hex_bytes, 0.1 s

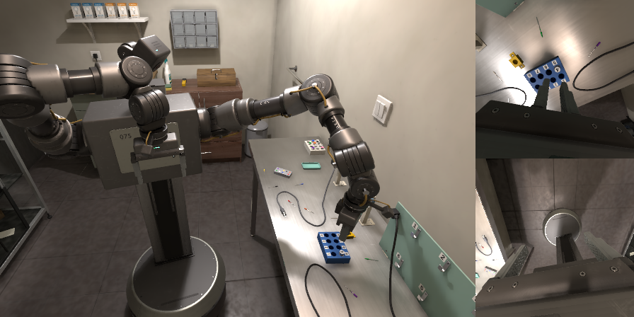R -214 451 603, 0 100 0, -95 0 -30, 110. L 340 645 559, -1 100 0, -63 0 -78, 21. Base. Camera 757, 0 55 84, 100 -1 0

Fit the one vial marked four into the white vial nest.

80080080080080080000080A805897800800800CE3800800800
